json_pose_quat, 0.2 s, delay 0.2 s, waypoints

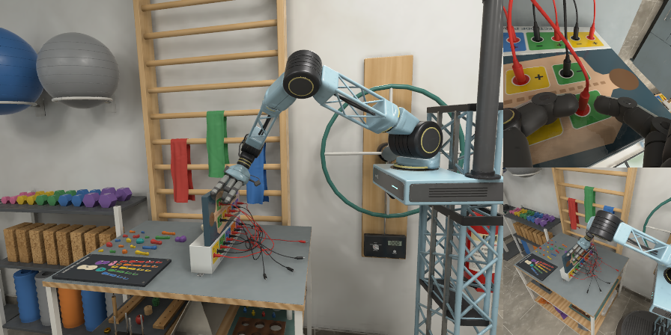R 792 -63 1055, 43 38 -82, -2 91 41, 17, tips 0 -22 157, 30 112 167, 0 18 160, -30 119 162. Camera 542 1210 1394, 10 -98 -15, -99 -10 -4
{"arm": {"position": [0.792, -0.063, 1.055], "rotation": [0.217, 0.035, 0.953, 0.207], "gripper": 0.017, "thumb": [0.000, -0.022, 0.157], "index": [0.030, 0.112, 0.167], "middle": [0.000, 0.018, 0.160], "ring": [-0.030, 0.119, 0.162]}}

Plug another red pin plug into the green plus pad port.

{"arm": {"position": [0.776, -0.059, 1.045], "rotation": [0.247, 0.047, 0.945, 0.207], "gripper": 0.015, "thumb": [0.000, -0.020, 0.158], "index": [0.030, 0.124, 0.158], "ring": [-0.030, 0.125, 0.157]}}
